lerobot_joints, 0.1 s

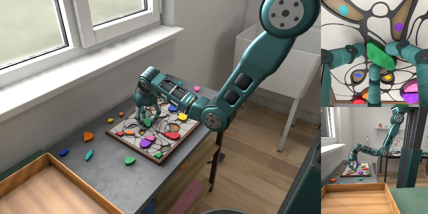R joints -2 13 94 -20 -73 -149, 515 -19 815, -1 0 -100, -88 48 1, 34, tips 0 -25 153, 23 13 153, -21 12 153. Torso joints 692. Base. Camera -17 576 1447, 49 -65 -58, -80 -60 -1
{"j1.pos": -2.1, "j2.pos": 13.5, "j3.pos": 93.5, "j4.pos": -20.0, "j5.pos": -72.6, "j6.pos": -149.2, "grip.pos": 23, "thumb_x.pos": 0.0, "thumb_y.pos": -24.6, "thumb_z.pos": 152.6, "index_x.pos": 23.2, "index_y.pos": 13.4, "index_z.pos": 152.8, "middle_x.pos": -21.1, "middle_y.pos": 12.2, "middle_z.pos": 152.8, "t1.pos": 692.4, "forward.pos": 0.0, "left.pos": 0.0, "turn_left.pos": 0.0}

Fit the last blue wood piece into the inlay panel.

{"j1.pos": -2.1, "j2.pos": 13.8, "j3.pos": 95.8, "j4.pos": -19.8, "j5.pos": -75.1, "j6.pos": -150.1, "grip.pos": 23, "thumb_x.pos": 0.0, "thumb_y.pos": -23.8, "thumb_z.pos": 152.6, "index_x.pos": 23.2, "index_y.pos": 13.2, "index_z.pos": 152.8, "middle_x.pos": -21.1, "middle_y.pos": 12.0, "middle_z.pos": 152.8, "t1.pos": 692.5, "forward.pos": 0.0, "left.pos": 0.0, "turn_left.pos": 0.0}
